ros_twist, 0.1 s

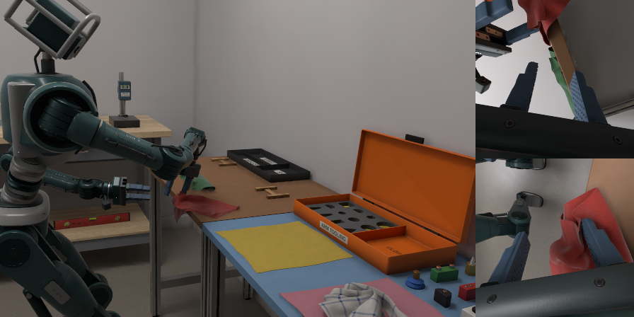R 423 48 26, -32 6 -95, 89 36 -27, 63. L 341 137 6, 96 -26 -8, 8 57 -82, 40. Base. Camera 0 -1504 526, 38 90 -23, 92 -38 3

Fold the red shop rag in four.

right_twist: {linear: {x: -0.009, y: 0.003, z: -0.012}, angular: {x: 0.16, y: -0.50, z: -0.08}}
right_gripper: {position: 0.063}
left_twist: {linear: {x: 0.000, y: 0.000, z: 0.000}, angular: {x: 0.00, y: 0.00, z: 0.00}}
left_gripper: {position: 0.040}
cmd_vel: {linear: {x: 0.000, y: 0.000}, angular: {z: 0.00}}
